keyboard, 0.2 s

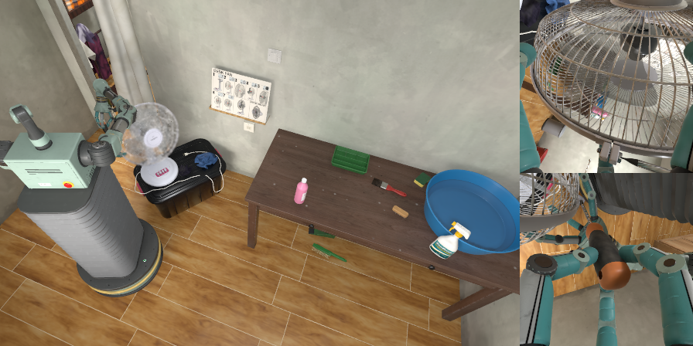R -908 1371 1419, -9 89 -45, -72 -37 -59, 26, tips 0 -18 145, 19 12 146, -18 12 146. L -862 1590 1428, 86 22 45, -24 -62 75, 142, tips 0 89 142, 72 -42 144, -79 -47 140. Base. Camera 1614, 3 79 62, 100 -4 0

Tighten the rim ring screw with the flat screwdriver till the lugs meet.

R> s1 i1 e3 l1 x15
